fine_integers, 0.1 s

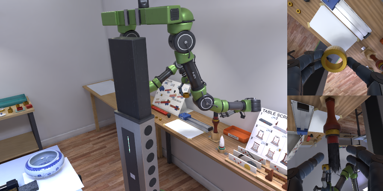R 459 -255 1025, -33 82 -46, -93 -38 0, 45, tips 0 -32 145, 12 31 146, -12 31 146. L 426 28 1115, -4 7 -100, 45 -89 -8, 43, tips 0 30 145, 12 -31 146, -12 -30 146. Base. Camera -896 -1037 1735, 61 72 -34, 74 -66 -9
45929,-25480,102502,-18935,12674,11475,4538,0,-3168,14500,1151,3074,14624,-1151,3086,14629,42619,2799,111523,-29792,-7066,311,4308,0,2970,14483,1152,-3056,14621,-1151,-3040,14635,0,0,0

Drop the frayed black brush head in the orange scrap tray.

45143,-22675,101123,-18817,12791,11450,3787,0,-2968,14500,1152,2974,14624,-1152,2986,14630,42595,2830,111574,-29794,-7066,312,2842,0,960,13885,1152,-1353,14217,-1151,-1248,14142,-13,10,0
